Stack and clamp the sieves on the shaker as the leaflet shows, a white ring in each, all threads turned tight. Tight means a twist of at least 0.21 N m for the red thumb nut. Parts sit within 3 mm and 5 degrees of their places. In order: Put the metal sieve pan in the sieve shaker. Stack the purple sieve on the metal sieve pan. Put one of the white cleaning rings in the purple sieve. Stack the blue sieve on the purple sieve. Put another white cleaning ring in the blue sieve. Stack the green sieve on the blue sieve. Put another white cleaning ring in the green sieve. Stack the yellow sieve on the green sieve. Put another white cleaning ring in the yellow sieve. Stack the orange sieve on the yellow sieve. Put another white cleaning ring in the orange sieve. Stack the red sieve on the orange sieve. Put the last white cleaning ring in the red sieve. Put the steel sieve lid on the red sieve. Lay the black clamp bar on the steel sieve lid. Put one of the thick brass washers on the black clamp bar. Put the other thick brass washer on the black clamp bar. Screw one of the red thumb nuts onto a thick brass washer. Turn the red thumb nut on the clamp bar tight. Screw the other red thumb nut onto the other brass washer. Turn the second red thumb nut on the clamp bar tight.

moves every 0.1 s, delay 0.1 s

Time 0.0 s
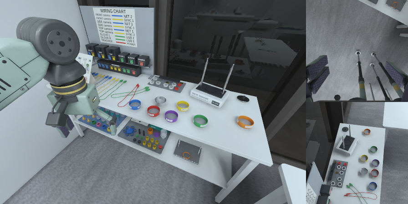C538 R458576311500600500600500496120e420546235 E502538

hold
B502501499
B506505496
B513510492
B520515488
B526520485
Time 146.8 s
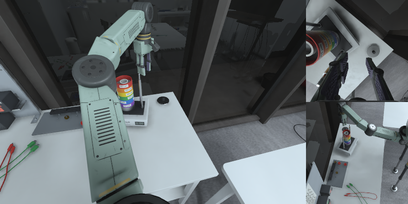C542 R494585408500600499565500576042e467547325 E488542

R528541514
R526545511
R524546509
R523545508
R523544508
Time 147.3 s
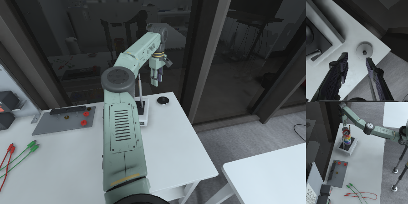C542 R509608415500600499565501576042e477559332 E488542

R519538507
R515530505
R511519503
R507512502
R504508501
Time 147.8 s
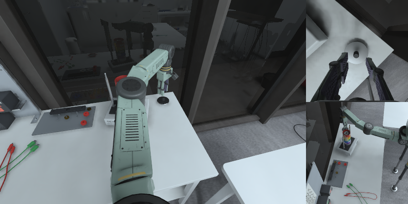C542 R519627418500600500565500576042e485569335 E488542

R501505501
hold
hold
hold
hold
R499508497
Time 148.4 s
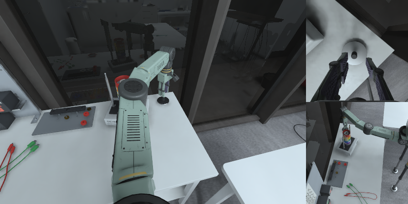C542 R520629419500600500565500576042e485570335 E488542

R497516494
R497520496
R499520498
R501517499
R500511500
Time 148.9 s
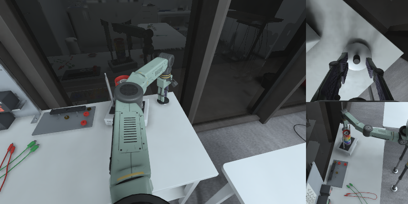C542 R519638417500600500565500576042e481574335 E488542

R500505500
hold
hold
R500500500500500500468
hold
hold
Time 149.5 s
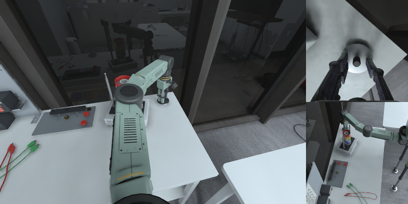C542 R519640417500600500565500576041e481575335 E488542

hold
hold
hold
hold
hold
